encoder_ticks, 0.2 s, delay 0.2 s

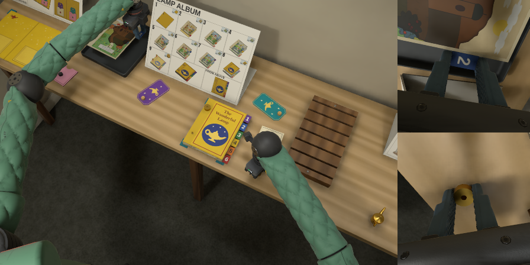R joints 83 56 -78 113 -92 97 -17, 713 -273 14, 0 0 -100, 96 -27 0, 22. L joints 89 36 -76 56 -98 99 106, 1018 410 66, 0 -1 -100, 100 -5 0, 31. Torso joints 455. Base. Camera 229 -347 1193, 39 25 -89, 49 -87 -3
2992,2682,1157,3338,1005,3149,1855,22,3056,2461,1184,2682,929,3179,3252,31,455,0,0,2048

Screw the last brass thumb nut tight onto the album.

2999,2679,1162,3337,1013,3158,1846,0,3057,2461,1183,2682,928,3180,3252,0,455,0,0,2048
